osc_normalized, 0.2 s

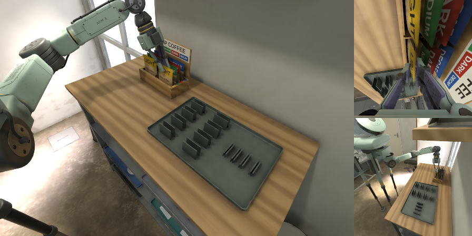R 800 13 134, 10 -40 -91, 97 -18 19, 13. Base. Camera 268 -412 502, 59 39 -71, 56 -83 2

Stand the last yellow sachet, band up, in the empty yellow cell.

[0.000, 0.000, 0.000, 0.000, 0.000, 0.000, 0.79, 0.000, 0.000, 0.000]
